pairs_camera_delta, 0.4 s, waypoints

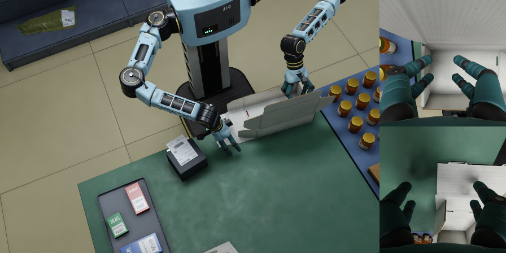R 155 48 1755, 43 39 82, -30 -79 53, 102, tips 19 -59 131, 19 58 131, -19 59 131, -19 -60 131. L 419 -113 1706, 23 81 55, -96 29 -3, 34, tips 18 25 131, 19 -25 131, -19 -25 131, -19 25 131. Base. Camera 2368, -12 -49 -86

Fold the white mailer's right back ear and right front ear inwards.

R: position x=+0 y=+0 z=+0 rotation rx=+0.1 ry=+0.0 rz=+0.0 grip=+1 thumb thumb_x=+0 thumb_y=+0 thumb_z=+0 index index_x=+0 index_y=+0 index_z=+0 middle middle_x=+0 middle_y=-1 middle_z=+0 ring ring_x=+0 ring_y=+0 ring_z=+0 | L: position x=-34 y=+27 z=+31 rotation rx=+1.0 ry=-0.5 rz=+0.0 grip=+1 thumb thumb_x=+0 thumb_y=+1 thumb_z=+0 index index_x=+0 index_y=-1 index_z=+0 middle middle_x=+0 middle_y=-1 middle_z=-1 ring ring_x=+0 ring_y=+0 ring_z=+0 | base forward=+0 left=+0 turn_left=+0.0
